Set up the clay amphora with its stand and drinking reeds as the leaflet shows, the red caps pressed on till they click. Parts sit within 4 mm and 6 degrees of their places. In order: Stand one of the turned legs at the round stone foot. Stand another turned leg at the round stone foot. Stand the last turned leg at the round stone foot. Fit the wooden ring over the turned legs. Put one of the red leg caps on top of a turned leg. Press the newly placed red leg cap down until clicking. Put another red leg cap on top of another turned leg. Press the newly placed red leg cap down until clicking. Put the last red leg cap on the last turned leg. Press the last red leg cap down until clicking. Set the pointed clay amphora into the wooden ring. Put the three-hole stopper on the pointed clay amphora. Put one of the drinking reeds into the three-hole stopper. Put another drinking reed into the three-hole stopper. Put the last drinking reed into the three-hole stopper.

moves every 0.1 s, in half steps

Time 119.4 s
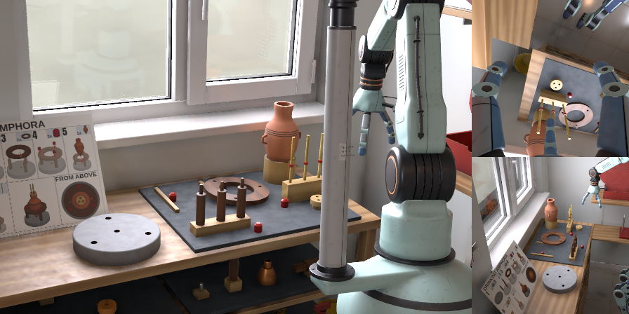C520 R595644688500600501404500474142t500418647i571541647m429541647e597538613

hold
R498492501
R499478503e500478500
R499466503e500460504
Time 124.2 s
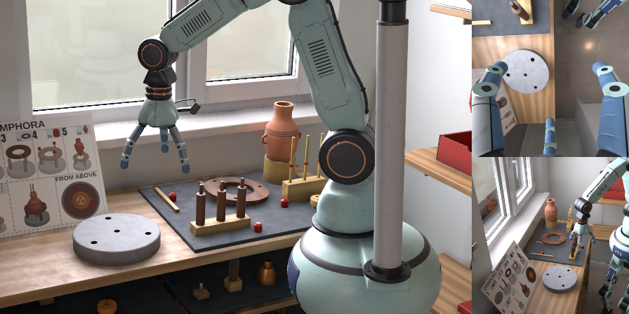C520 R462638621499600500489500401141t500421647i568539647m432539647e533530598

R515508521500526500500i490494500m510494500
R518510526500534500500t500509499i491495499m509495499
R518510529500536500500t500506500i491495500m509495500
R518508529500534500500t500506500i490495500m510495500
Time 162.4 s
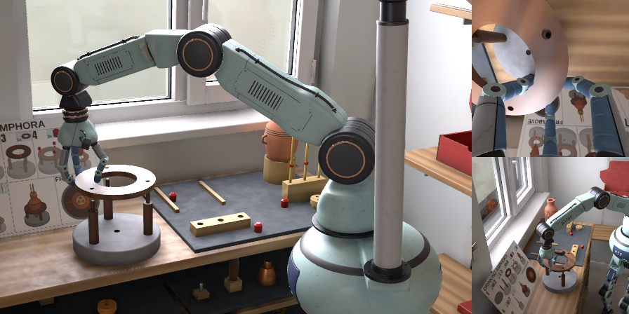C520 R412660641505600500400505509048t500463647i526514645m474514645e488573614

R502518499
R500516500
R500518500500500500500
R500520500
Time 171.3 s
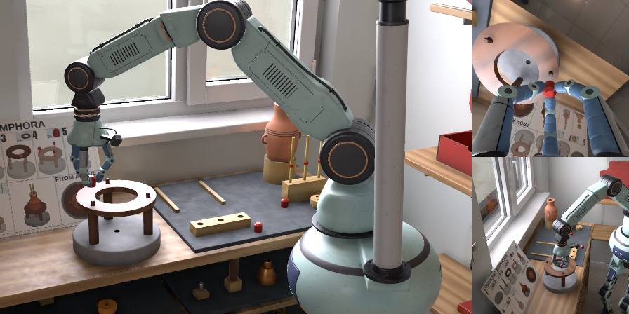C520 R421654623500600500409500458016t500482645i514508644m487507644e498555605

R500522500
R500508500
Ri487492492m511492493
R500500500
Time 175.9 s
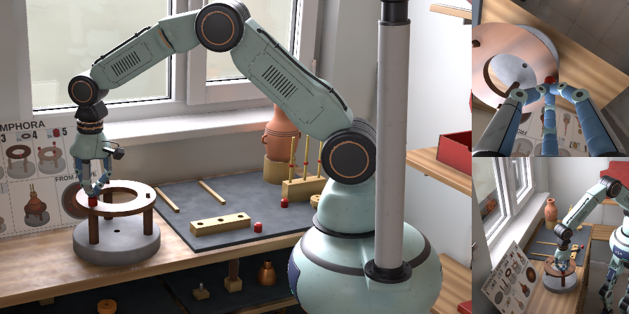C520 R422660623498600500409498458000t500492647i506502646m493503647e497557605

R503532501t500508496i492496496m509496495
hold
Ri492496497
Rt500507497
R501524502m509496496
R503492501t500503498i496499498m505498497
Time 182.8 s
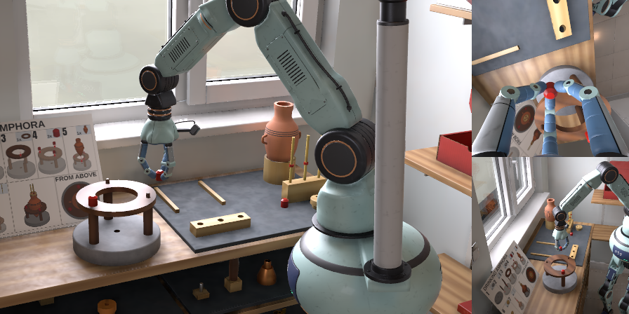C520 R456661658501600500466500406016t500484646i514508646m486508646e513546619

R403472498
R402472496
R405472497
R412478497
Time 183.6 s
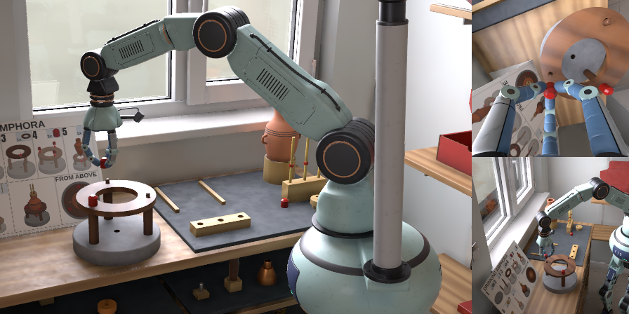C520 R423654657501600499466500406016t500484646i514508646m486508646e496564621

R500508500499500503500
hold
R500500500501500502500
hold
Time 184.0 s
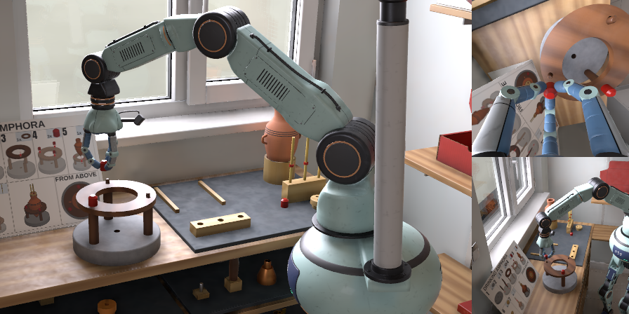C520 R423656657499600499466499406016t500484646i514508646m486508646e497563621

hold
hold
R504510502499500498500
R508522502
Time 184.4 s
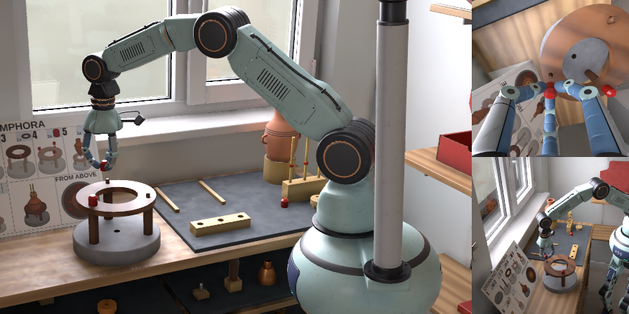C520 R424656657499600499466499406016t500484646i514508646m486508646e497564621

R508526502501500497500
R505522501
R503520501
R501518502
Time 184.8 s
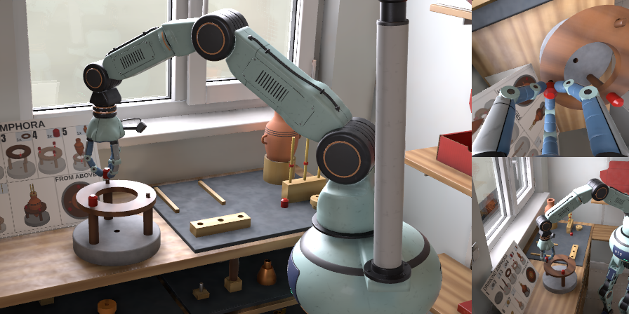C520 R425662657501600500466500406016t500484646i514508646m486508646e496565622

R500516500
R500514500
R500510500
hold
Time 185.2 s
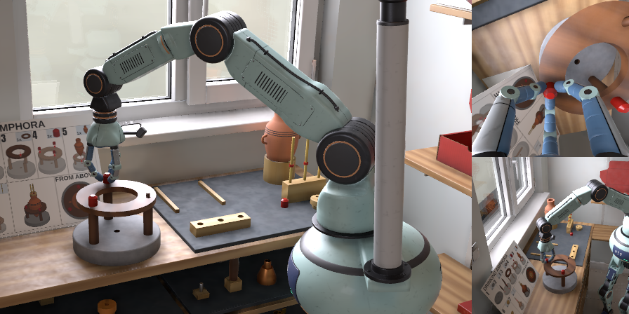C520 R425665657501600500466500406016t500484646i514508646m486508646e495566622

R500500500
hold
Rt500510495i487493492m513493493
Rt500503499i495497498m505498498
Rt500499500i501500500m499501500
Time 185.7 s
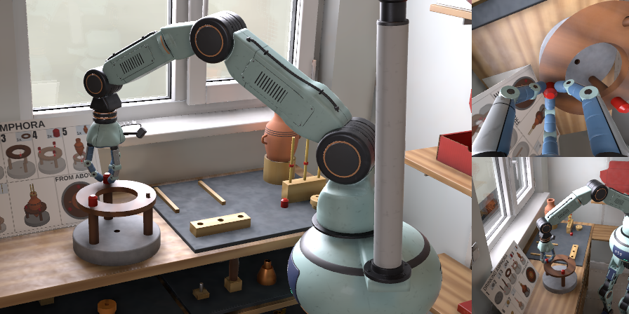C520 R425665657501600500466500406017t500483646i515508646m485508646e495566622

Rt500497500i503501500m497501500
Rt500495500i504502500m496502500
Rt500493500i505504500m495503500
hold
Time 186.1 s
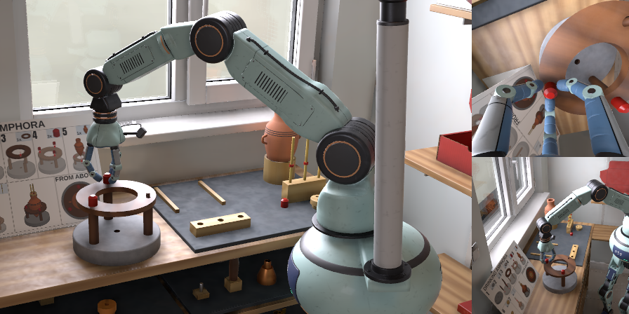C520 R425665657501600500466500406028t500477646i519511646m481510646e495566622

hold
R500498500
R500484500
R500470500t500505500i496497500m505498500
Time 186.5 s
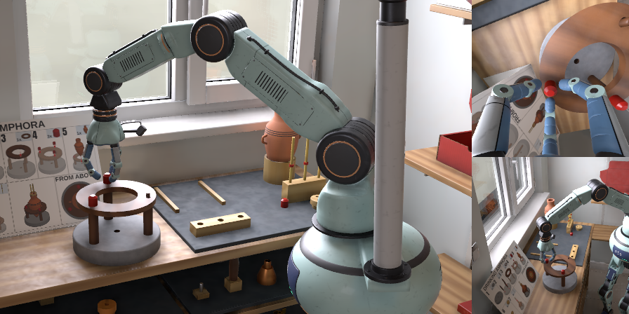C520 R425662657501600500466500406032t500475646i521512646m479512646e495566622

R500470500501500502500t500504500i498498499m503499499
R499474498t500510496i486492493m514492493
R499486498t500504501i497498501m504498501
Rm501500502
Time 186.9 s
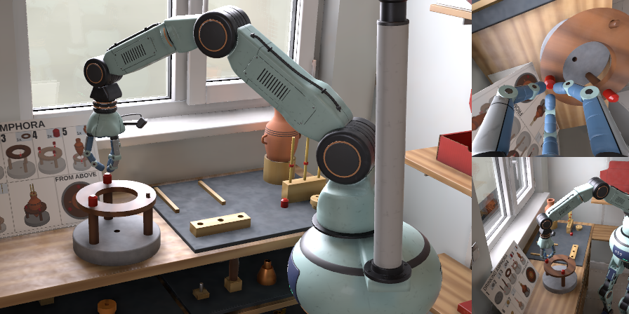C520 R425658657500600500466500406015t500483645i513508644m488507645e497563621

Rt500500502i502501503m498501503
Rt500504501i497498501m503498501
Rt500505500
Rt500505500i496498500m504498500
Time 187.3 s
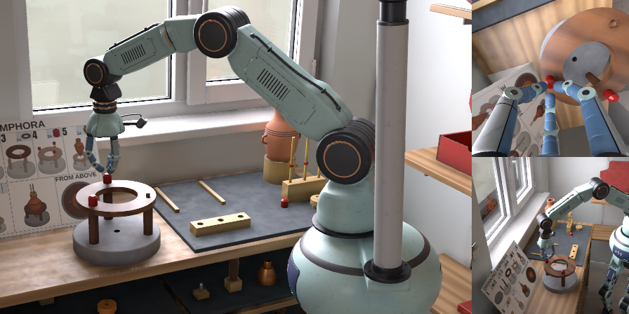C520 R425658657500600500466500406011t500487647i512507647m489507647e497563621

Rt500506500i495497500m505497500
Rt500505500i495497500m505497500
Rt500505500i495497500
Rt500505500i495497500m505497500
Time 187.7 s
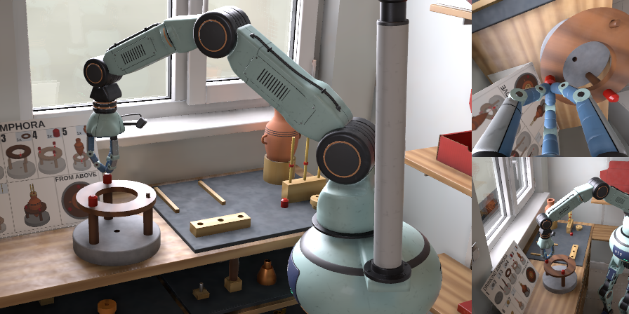C520 R425658657500600500466500406001t500492647i508504647m493504647e497563621

R500508500t500506497i493496496m507496496
R500514500t500505497i494497496m507496496
R500518500t500506497i494496496m507496496
R500520500
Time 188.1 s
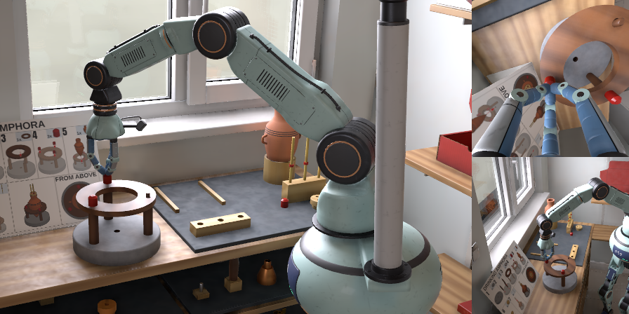C520 R425659657499600500466500406000t500493647i507504647m494504647e496564621

R501526502
R501530502t500508496i491495495m509495495
hold
Ri491495496
hold
Rt500507497
R501524502
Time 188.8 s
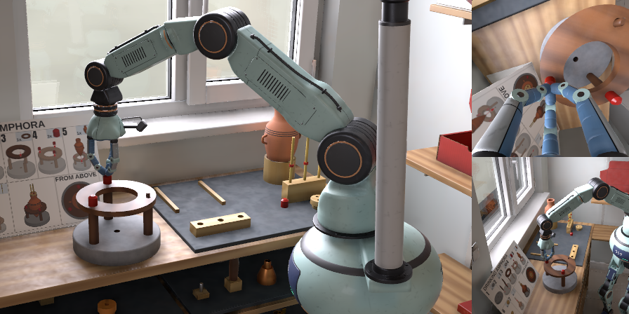C520 R425660657499600500466500406000t500493647i507504647m494504647e496564621

R508496505499502498500t500503498i495497497m505497497
R521468508499504498500t500498499i500500499m500500499
R554472519502510499500t500485500i514508500m486508500
R587498527503516501500t500484499i516509500m484509500
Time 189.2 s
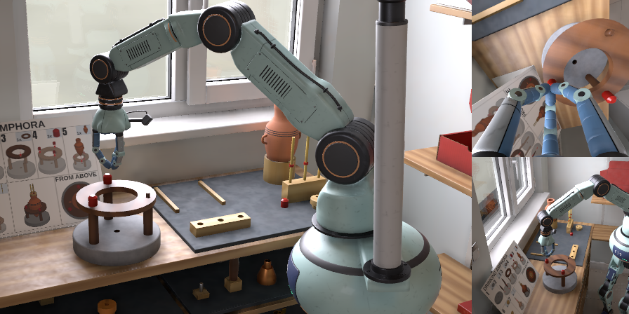C520 R431656659500600500462500407005t500489646i509505646m492505646e501559621

R601516535502518499500t500484500
R602520537503520498500i507504500
R599520536503520498500
R602520537503518498500
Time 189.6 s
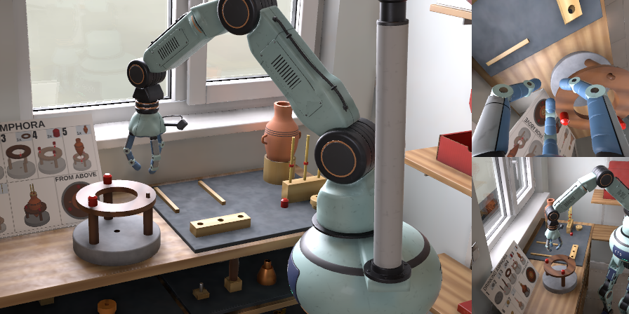C520 R453660667500600502449502414036t500474646i522513646m478513647e511550623

R603520535503518498500
R602520537502520499500
R599520536502520499500
R598520534502518496500
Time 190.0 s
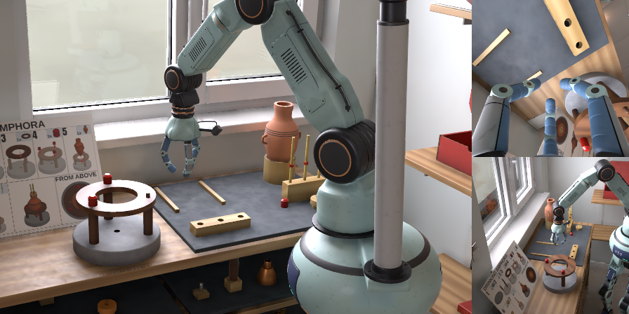C520 R475665676500600504437503422036t500473647i523513646m478513647e520545626

R601520535502518496500
R601520535503520498500
R599520536503520498500
R601520535503518498500
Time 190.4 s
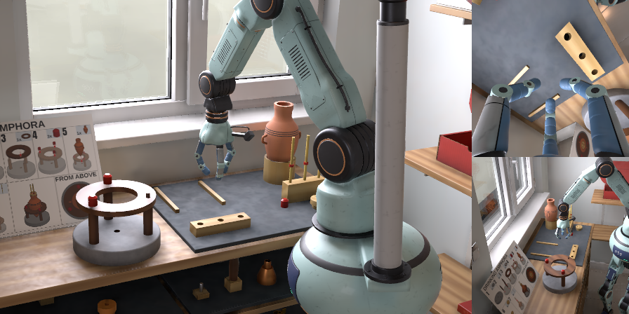C520 R498669684502600505426505433036t500473647i523513646m478513647e528543631

R598520534503518498500
R599520536503518498500
R599522536503518498500
R599522536503520498500
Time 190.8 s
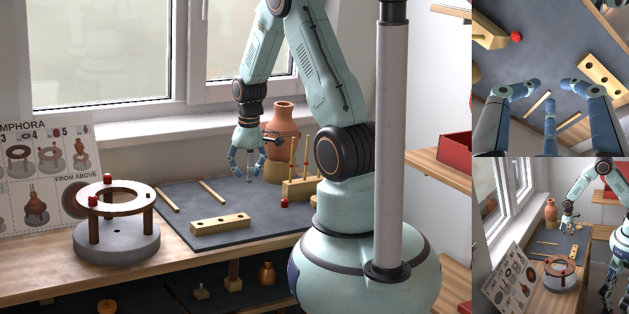C520 R520674692503600507418507444036t500473647i523513646m478513647e536543638

R601520535503520498500
R598524534503518498500
R578542528501514497500
R557556521501512497500
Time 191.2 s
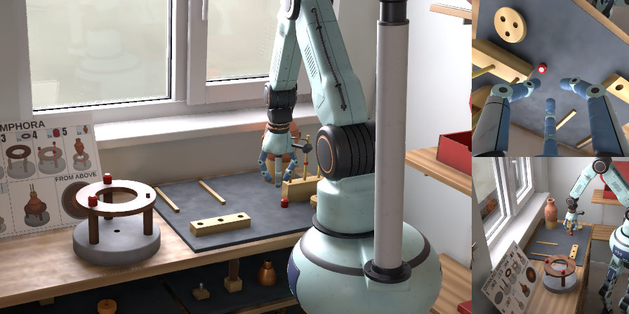C520 R540680699505600507411508455036t500473647i523513646m478513647e544547646

R529552513
R509538504502502499500
R499520498
R499508498
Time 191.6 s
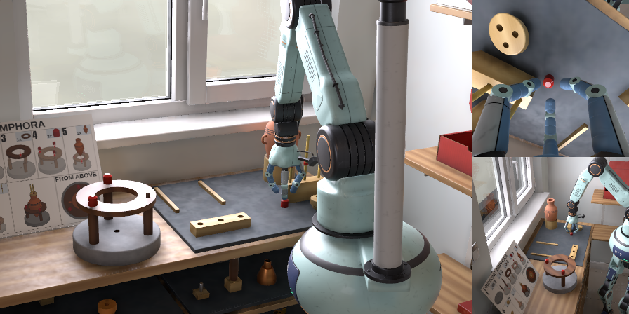C520 R544689701506600508410509458036t500473647i523513646m478513647e544552653

hold
hold
hold
R498506501502506496500t500502499i497499499m503498499
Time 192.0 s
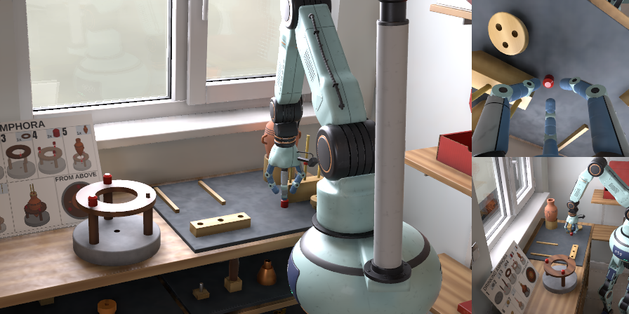C520 R544689701506599508409509459036t500473646i523513646m478513647e544552653

R499512503502514492500t500506498i493496497m508495497
R500518507503520489500t500502500i498499500m503498499
R502524508504524488500t500504499i495497498m505497498
R504530507504516491500t500498502i503502502m496502502
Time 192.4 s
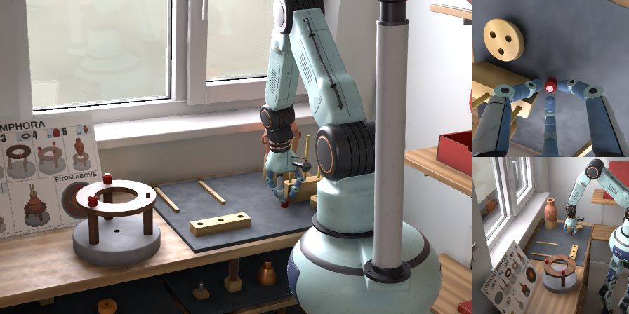C520 R544693702514599509406516472027t500477646i519511645m483510645e541556655

R505530504501508495500t500498501
R502520503
R500506500
Rm499501500
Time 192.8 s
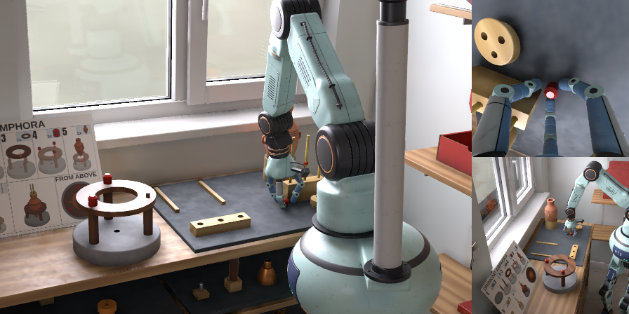C520 R545697703517598509405519475033t500475647i521512647m479512647e539559658

Rt500506500i495497500m506497500
Rt500504499i498498499m503499499
Rt500506497i492495496m509495496
Rt500505500i496497500m505497500
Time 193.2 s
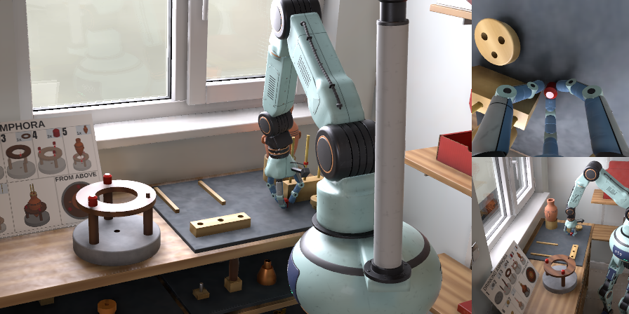C520 R545697703517598509405519475021t500481645i516509645m485509645e539559658

Rt500502501i498499501m502498501
Rt500499500i500500501m500499500
Rt500505497i492496495m508495495
Rt500511494i485492491m515492491
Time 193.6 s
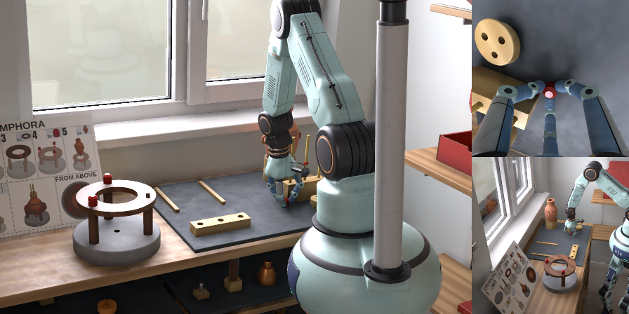C520 R545697703517598509405519475018t500482645i515508645m486508645e539559658

Rt500512494i485491490m516492490
Ri486492492m515492491
hold
Rm514492492
hold
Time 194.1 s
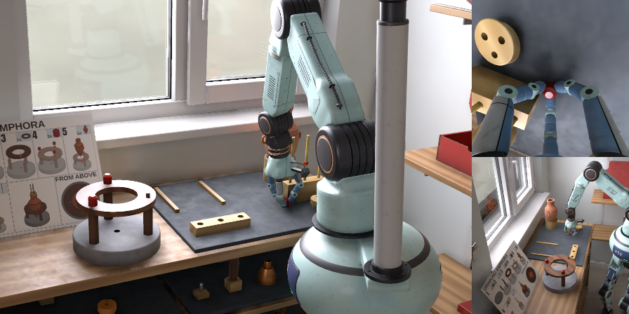C520 R545697703517598509405519475016t500483645i514508645m487508645e539559658

R500496500
R497476499
R492454495
R469444479
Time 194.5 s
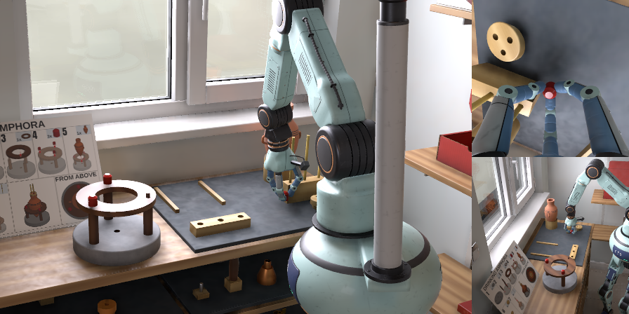C520 R543690702517598509405519475016t500483645i514508645m487508645e540555654

R444442462498500501500
R427452449
R419466444498500504500
R416470443
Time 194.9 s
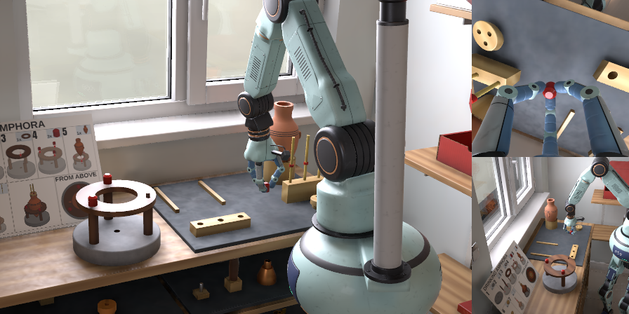C520 R527681690515598509405517475016t500483645i514508645m487508645e534547642

R416472443
R416472443497500502500
R415470444498500504500
R415470444498500504500
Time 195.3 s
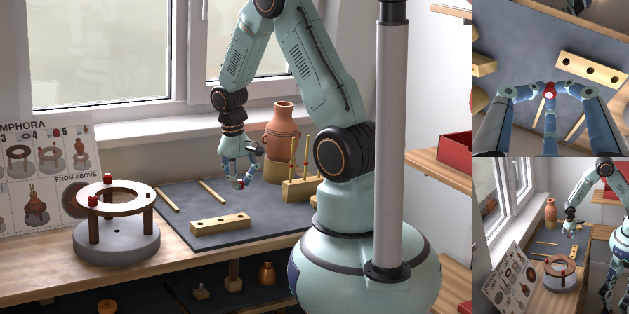C520 R508674677514599508405516475016t500483645i514508645m487508645e528543631

R414470442498500504500
R414470442498500504500
R416472443
R415472444498500504500
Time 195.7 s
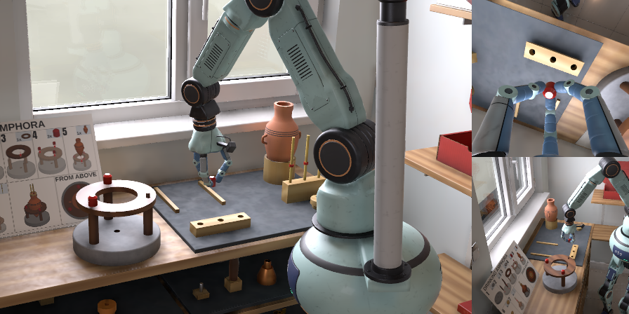C520 R489667664512599507404514474016t500483645i514508644m487508645e523540621

R415472444
R416470443498500504500
R416470443496500505500
R415472444
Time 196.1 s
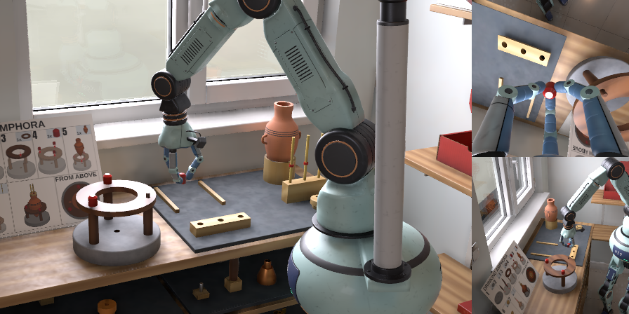C520 R470660651510599506404511474016t500483645i514508644m487508645e519540614

R416472446
R421474447498500504500
R429478452
R452492468
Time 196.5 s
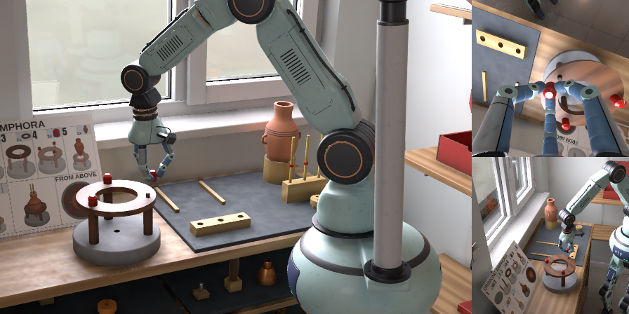C520 R454655640508600505404509474016t500483645i514508644m487508645e514542609

R476506484
R492508495
hold
hold
hold
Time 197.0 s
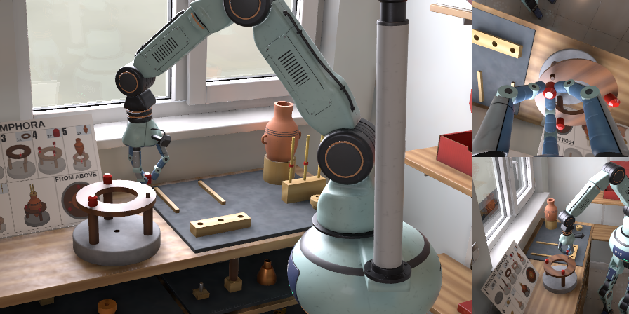C520 R452656639508600504404509474016t500483645i514508644m487508645e512544609

hold
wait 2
R501512497502500499500
R501522495502500496500
R503522493502500496500
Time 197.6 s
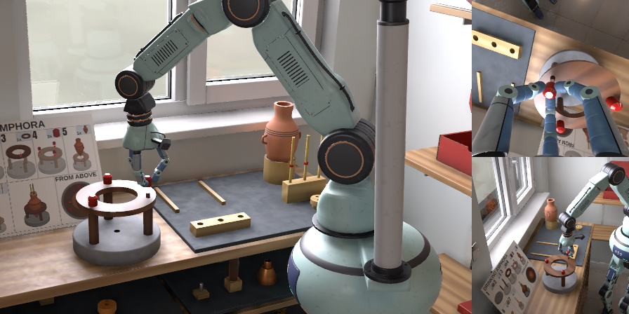C520 R453659638509599505404510474016t500483645i514508644m487508645e511545609

R501520495502500496500
R501518497
R500518500
R500516500
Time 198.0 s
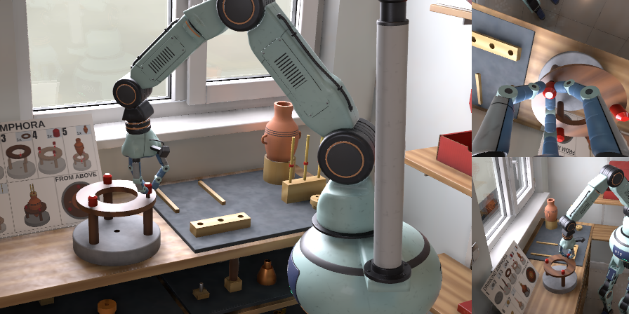C520 R453663637511599506404512474016t500483645i514508645m487508645e508546609

R502516499
R500510500
hold
hold
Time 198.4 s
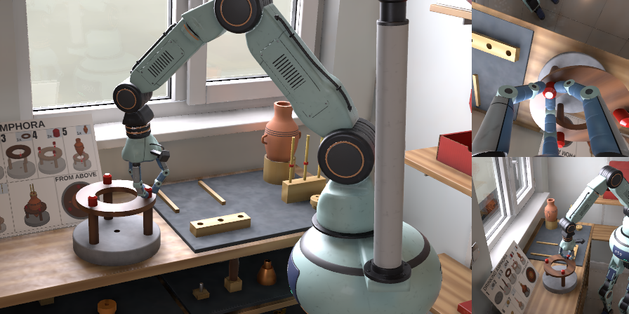C520 R453665638511599506404512474016t500483645i514508645m487508645e507547609

hold
Rt500505497i493496496m507496496
Rt500499500i499500500m501500500
Rt500498500i502501500m498501500
Rt500497500i503502500m497502500
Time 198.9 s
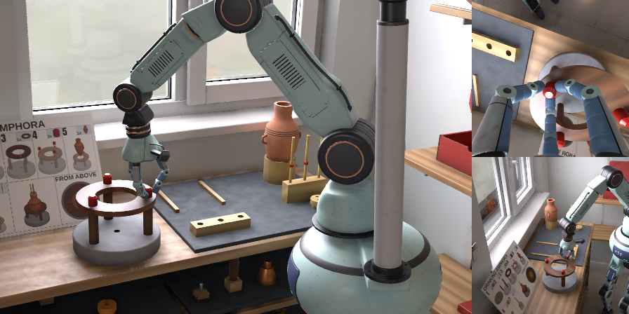C520 R453665638511599506404512474020t500480645i516509645m485509645e507547609

hold
hold
R502492499t500499501i502501501m497502501
R502480499498500504500t500498501i503502501m496502501
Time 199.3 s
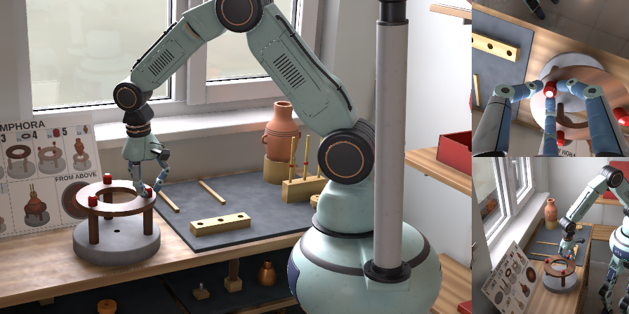C520 R453664637511599506404512474025t500479645i518510645m483510645e508547609

R503474501496500509500t500507502i494497502m501499502
R504474502494500513500t500508501
R504478502492500514500t500504501i497498501
R503486501495500510500t500503500i497498500m505497500
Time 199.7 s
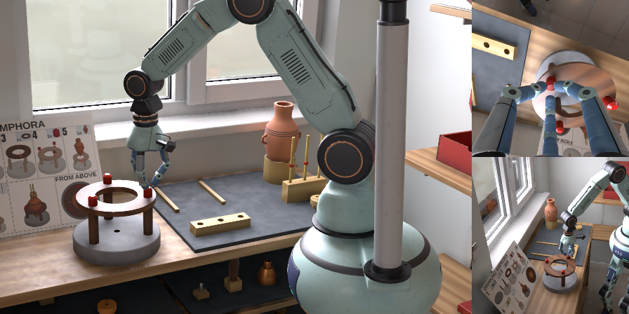C520 R453658638501600501404502474018t500484647i514508647m484509647e514542609

R501492502497500507500t500503499i496498498m504498498
Rt500507497i490495495m509495495
Rt500501500i499500500m502499500
Rt500498501
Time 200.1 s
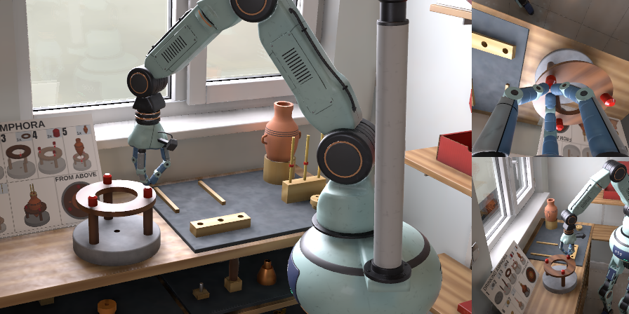C520 R453658638499600501404500474005t500489645i508505644m490506644e515541609

Rt500502501i500500502m500500502
Rt500504501m503498501
Ri496497500m504498500
Rt500505500i496497500m504497500
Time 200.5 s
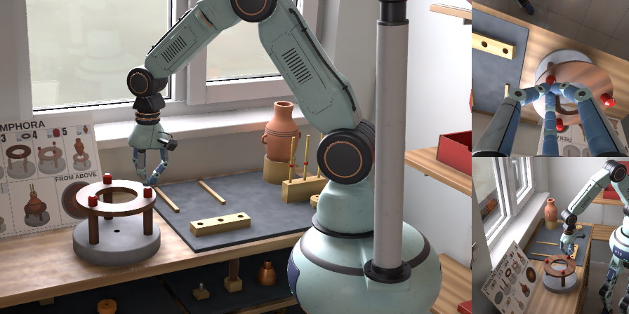C520 R453658638499600501404500474002t500491647i508505647m491505647e515541609

Rt500505500i496497500m505497500
Ri496498500m505497500
R500504500t500504498i495497498m505497498
R500512500t500506497i493496496m507496496
